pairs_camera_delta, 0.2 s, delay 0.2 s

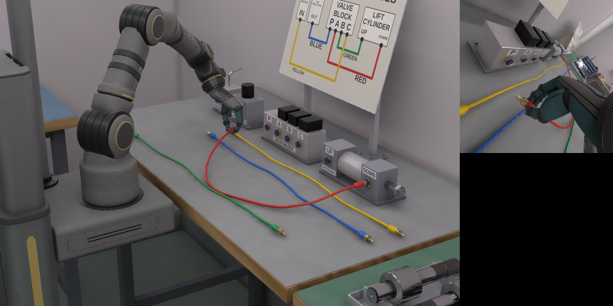R 5 -65 1990, 0 92 38, 74 26 -63, 7, tips 13 28 104, 22 47 105, 8 48 105. Base. Camera 1617, -1 -92 -38

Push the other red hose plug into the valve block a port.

position x=+66 y=+13 z=-24 rotation rx=+0.2 ry=+18.6 rz=+7.7 grip=-7 thumb thumb_x=+3 thumb_y=+23 thumb_z=-9 index index_x=-4 index_y=-12 index_z=-5 middle middle_x=-3 middle_y=-11 middle_z=-5
